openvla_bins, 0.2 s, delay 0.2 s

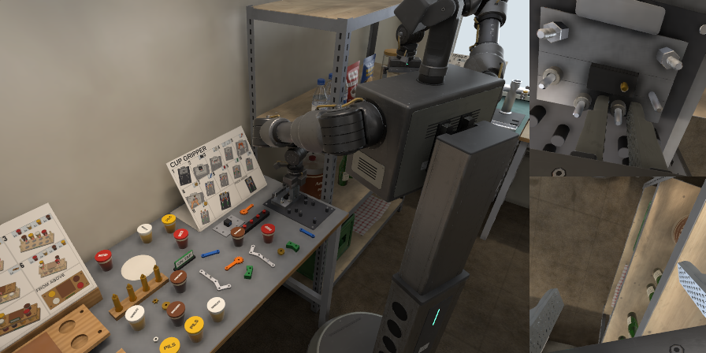R 522 -338 1414, 2 83 55, -99 -8 15, 110. L 128 84 1585, 1 83 55, 64 -43 63, 19. Base. Camera 983, -1 -83 -55

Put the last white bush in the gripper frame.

128 128 128 128 128 128 255 124 112 112 128 127 127 64 128 128 128
